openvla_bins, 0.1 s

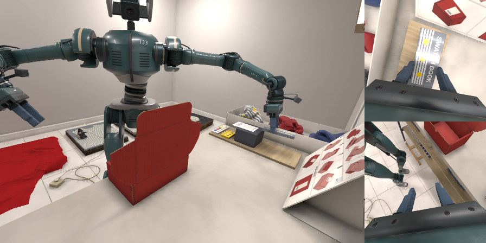R -494 -4 579, 50 75 44, 43 22 -87, 51. L 434 32 803, 10 96 25, -61 26 -75, 57. Base. Camera 1223, 7 -93 -37

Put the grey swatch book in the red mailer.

128 128 128 128 128 128 118 128 128 128 128 128 128 126 128 128 128
